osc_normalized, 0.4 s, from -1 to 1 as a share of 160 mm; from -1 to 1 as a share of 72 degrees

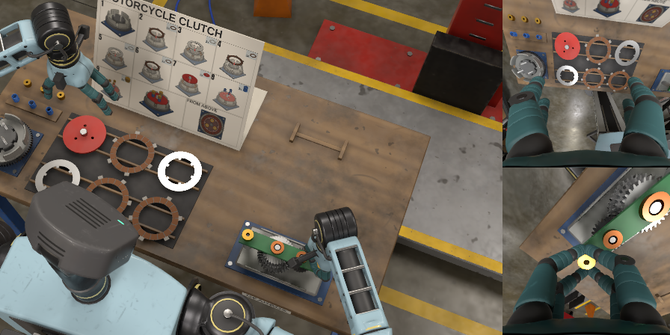R 302 -375 92, 0 0 -100, 72 69 0, 0, tips 19 -7 130, 19 5 130, -19 8 131, -19 -3 129. L 432 199 307, 0 0 -100, 0 -100 0, 112, tips 19 66 131, 19 -66 131, -19 -66 131, -19 66 131. Base. Camera -175 -340 1466, 43 12 -90, 29 -96 1

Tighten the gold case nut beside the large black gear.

[0.000, 0.002, -0.005, 0.000, 0.001, 0.111, 1.00, 0.001, -0.043, 0.014, 0.000, 0.057, 0.023, 0.000, 0.055, 0.018, 0.000, -0.054, 0.022, 0.000, 0.000, 0.000, 0.000, 0.000, 0.000, -1.00, 0.000, 0.000, 0.000, 0.000, 0.000, 0.000, 0.000, 0.000, 0.000, 0.000, 0.000, 0.000, 0.000, 0.000, 0.000]
